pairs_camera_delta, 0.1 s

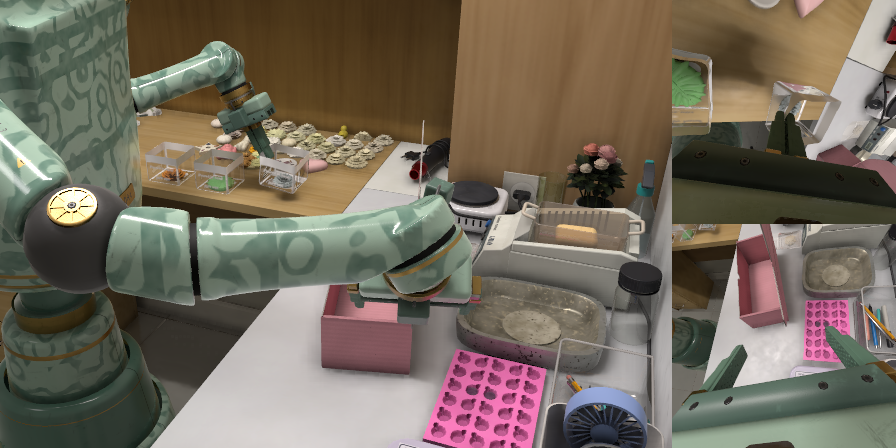R 88 89 830, 7 34 94, 99 6 -9, 110. L -148 -148 1527, 41 86 29, 85 -24 -47, 2. Camera 684, 0 -88 -47

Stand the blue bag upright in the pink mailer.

R: position x=+0 y=+0 z=+0 | L: position x=+39 y=-5 z=-31 rotation rx=+0.0 ry=-1.8 rz=-0.9 grip=-1
